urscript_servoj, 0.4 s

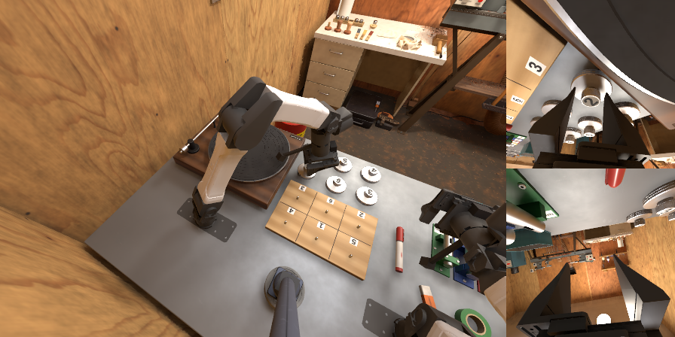R joints 0 -39 155 0 86 -3, 359 -292 927, 89 6 -45, -7 100 -1, 75. L joints 33 27 92 49 84 -25, 394 85 847, 12 -20 -97, 85 52 0, 50. Camera -96 36 1456, 52 29 -80, 49 -87 0
servoj([-0.0069, -0.6750, 2.7066, 0.0050, 1.5025, -0.0439]) # right
rq_move(0) # right
servoj([0.5739, 0.4733, 1.5985, 0.8559, 1.4686, -0.4393]) # left
rq_move(85) # left

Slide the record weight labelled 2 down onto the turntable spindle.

servoj([0.5744, 0.4656, 1.6051, 0.8405, 1.4683, -0.4355]) # left
rq_move(189) # left
